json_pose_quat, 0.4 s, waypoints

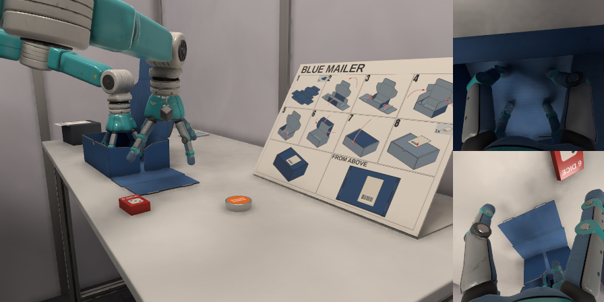R 524 -214 83, 0 15 -99, -41 90 14, 126, tips 0 -72 123, 96 0 109, 0 72 123, -95 0 109. L 514 92 15, 0 0 -100, 71 70 0, 75, tips 0 44 123, 44 0 123, 0 -44 123, -44 0 123. Base. Camera 247 -930 244, 50 84 -21, 85 -52 -2
{"right": {"position": [0.524, -0.214, 0.083], "rotation": [0.016, -0.210, 0.975, 0.075], "gripper": 0.126, "thumb": [0.000, -0.072, 0.123], "index": [0.096, 0.000, 0.109], "middle": [0.000, 0.072, 0.123], "ring": [-0.095, 0.000, 0.109]}, "left": {"position": [0.514, 0.092, 0.015], "rotation": [0.001, 0.385, 0.923, 0.000], "gripper": 0.075, "thumb": [0.000, 0.044, 0.123], "index": [0.044, 0.000, 0.123], "middle": [0.000, -0.044, 0.123], "ring": [-0.044, 0.000, 0.123]}, "base": [0.000, 0.000, 0.000]}

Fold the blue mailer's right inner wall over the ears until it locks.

{"right": {"position": [0.525, -0.216, 0.076], "rotation": [0.012, -0.170, 0.983, 0.075], "gripper": 0.097, "thumb": [0.000, -0.056, 0.123], "index": [0.097, 0.000, 0.108], "middle": [0.000, 0.053, 0.123], "ring": [-0.096, 0.000, 0.108]}, "left": {"position": [0.512, 0.092, 0.005], "rotation": [0.001, 0.385, 0.923, 0.007], "gripper": 0.082, "index": [0.040, 0.000, 0.124], "middle": [0.000, -0.051, 0.124], "ring": [-0.043, 0.000, 0.123]}}
